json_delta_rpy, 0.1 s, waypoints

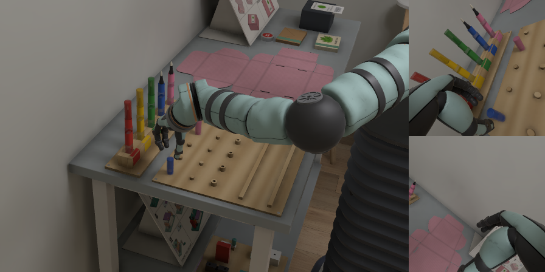R 419 -156 423, 0 0 -100, 100 0 0, 81, tips 13 -10 103, 18 89 104, 3 90 105. L 505 383 68, 0 0 -100, -94 35 0, 34, tips 13 -16 104, 20 -62 105, 5 -62 105. Base. Camera -19 1213 765, 39 -73 -56, -87 -50 5

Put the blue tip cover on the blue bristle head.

{"right": {"position": {"x": 0.4, "y": 0.2, "z": -0.1}, "rotation": {"roll": 0.0, "pitch": 0.1, "yaw": -0.1}}, "left": {"position": {"x": 0.1, "y": 0.4, "z": -2.8}, "rotation": {"roll": -0.1, "pitch": 0.4, "yaw": -0.2}, "grip": 0.34, "thumb": {"thumb_x": 0.0, "thumb_y": -5.0, "thumb_z": 0.0}, "index": {"index_x": 0.0, "index_y": 4.0, "index_z": 0.0}, "middle": {"middle_x": 0.0, "middle_y": 5.0, "middle_z": 0.0}}, "base": {"forward": 0.0, "left": 0.3, "turn_left": 0.0}}
